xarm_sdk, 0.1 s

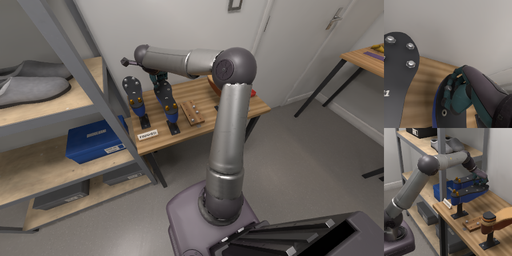R 658 30 167, -1 1 -100, 88 -47 -1, 5, tips 18 33 106, 19 61 108, 7 44 64, -10 41 57, -21 40 52. Base. Camera 10 123 626, 56 -25 -79, -40 -91 0
arm.set_servo_cartesian([658.4, 29.7, 166.6, -179.2, -0.1, 61.7])
arm.set_gripper_position(40)
arm.move_thumb(18.2, 32.9, 105.8)
arm.move_index(19.2, 60.6, 107.8)
arm.move_middle(6.5, 44.2, 63.8)
arm.move_ring(-9.9, 41.3, 56.8)
arm.move_little(-21.4, 40.4, 51.6)
base.move(0.0, 0.0, 0.0)

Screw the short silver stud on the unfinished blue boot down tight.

arm.set_servo_cartesian([656.3, 30.9, 166.7, -180.2, -0.1, 33.5])
arm.set_gripper_position(0)
arm.move_thumb(17.7, 35.4, 104.8)
arm.move_index(19.2, 57.1, 106.3)
arm.move_middle(6.5, 44.1, 63.7)
arm.move_ring(-10.0, 41.4, 56.5)
arm.move_little(-20.9, 40.0, 52.0)
base.move(-0.1, -0.1, 0.0)
